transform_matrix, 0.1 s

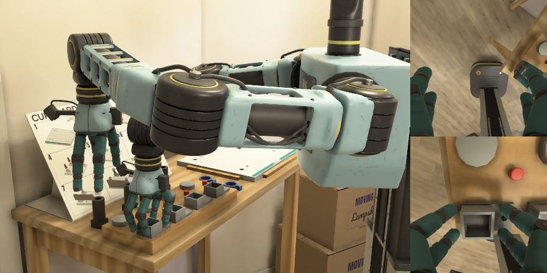R 451 -42 26, 0 0 -100, -49 -87 0, 52, tips 19 -34 131, 19 34 131, -19 34 131, -19 -34 131. L 514 123 207, 0 0 -100, 0 -100 0, 112, tips 19 66 131, 19 -66 131, -19 -66 131, -19 66 131. Base. Camera 263 955 512, 6 -96 -27, -100 -6 0
right matrix: 0.870 -0.494 0.001 0.451 -0.494 -0.870 -0.001 -0.042 0.001 0.000 -1.000 0.026; gripper: 0.052; thumb: 0.019 -0.034 0.131; index: 0.019 0.034 0.131; middle: -0.019 0.034 0.131; ring: -0.019 -0.034 0.131
left matrix: 1.000 0.000 -0.002 0.514 0.000 -1.000 0.000 0.123 -0.002 0.000 -1.000 0.207; gripper: 0.112; thumb: 0.019 0.066 0.131; index: 0.019 -0.066 0.131; middle: -0.019 -0.066 0.131; ring: -0.019 0.066 0.131
base: 0.000 0.000 0.000

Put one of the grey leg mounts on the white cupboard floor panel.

right matrix: 0.870 -0.494 0.003 0.451 -0.494 -0.870 0.000 -0.042 0.002 -0.001 -1.000 0.026; gripper: 0.046; thumb: 0.019 -0.029 0.131; index: 0.019 0.029 0.131; middle: -0.019 0.029 0.131; ring: -0.019 -0.029 0.131
left matrix: 1.000 0.000 -0.001 0.513 0.000 -1.000 0.000 0.123 -0.001 0.000 -1.000 0.207
